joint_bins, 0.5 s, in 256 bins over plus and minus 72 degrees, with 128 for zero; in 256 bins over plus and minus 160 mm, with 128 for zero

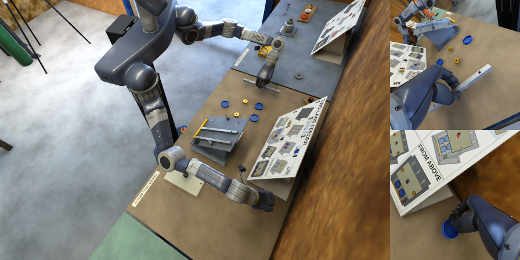R joints 44 58 -44 49 58 -64 -37, 652 -389 52, 2 -1 -100, 93 35 2, 0, tips 14 41 124, 23 51 126, 6 53 125, -10 42 57, -22 41 51. L joints 54 70 -83 62 106 -89 -97, 494 285 51, 2 0 -100, 21 98 0, 7, tips 15 -36 124, 23 -58 125, 6 -57 126, -10 -41 57, -22 -41 52. Torso joints 619. Base. Camera 552 -664 1008, -27 46 -84, 92 37 -10

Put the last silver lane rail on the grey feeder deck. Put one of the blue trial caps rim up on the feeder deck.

166 103 121 198 127 107 129 0 128 128 128 128 128 128 128 128 128 128 128 128 128 128 128 133 127 128 149 127 133 143 0 128 128 128 128 128 128 128 128 128 128 126 127 128 127 127 128 128 128 128
